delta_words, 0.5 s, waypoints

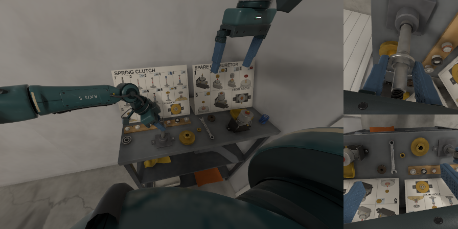R 175 120 342, 0 100 0, -92 0 -38, 110. L -44 383 347, 49 87 10, -20 0 98, 36. Base. Camera 507, 0 68 73, 100 0 0

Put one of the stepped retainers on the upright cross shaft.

R right 0 L down 65 tipaway 0 close 13 B500500500
